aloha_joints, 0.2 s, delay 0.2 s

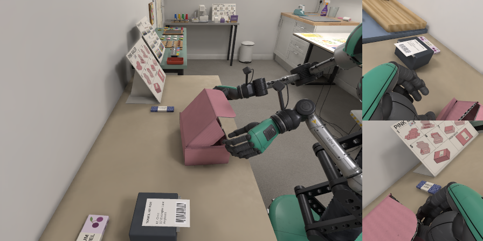R joints 41 38 -52 106 -10 -58 138, 625 -106 128, 68 57 -47, 65 -76 1, 0, tips 15 40 124, 21 55 125, 4 53 125, -12 57 120, -27 51 109. L joints 19 26 -34 127 -25 -90 127, 526 162 151, 78 -27 -56, -30 -95 4, 26, tips 15 -26 124, 21 -68 125, 4 -67 125, -13 -68 121, -28 -71 110. Torso joints 240. Base. Camera 558 704 560, 18 -82 -55, -98 -22 0
[0.334, 0.455, -0.596, 2.220, -0.442, -1.572, 2.223, 0.28, 0.015, -0.026, 0.124, 0.021, -0.068, 0.125, 0.004, -0.067, 0.125, -0.013, -0.068, 0.121, -0.028, -0.071, 0.110, 0.716, 0.665, -0.916, 1.858, -0.177, -1.010, 2.414, 0.00, 0.015, 0.040, 0.124, 0.021, 0.055, 0.125, 0.004, 0.053, 0.125, -0.012, 0.057, 0.120, -0.027, 0.051, 0.109, 0.240, 0.000, 0.000, 0.000]

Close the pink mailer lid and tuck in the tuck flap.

[0.462, 0.481, -0.426, 2.154, 0.023, -1.541, 1.951, 0.16, 0.015, -0.032, 0.124, 0.021, -0.062, 0.125, 0.004, -0.060, 0.125, -0.013, -0.060, 0.121, -0.028, -0.063, 0.110, 0.716, 0.665, -0.919, 1.852, -0.168, -1.006, 2.408, 0.00, 0.016, 0.057, 0.117, 0.020, 0.041, 0.120, 0.004, 0.050, 0.123, -0.012, 0.056, 0.121, -0.027, 0.051, 0.109, 0.241, 0.000, 0.000, 0.000]
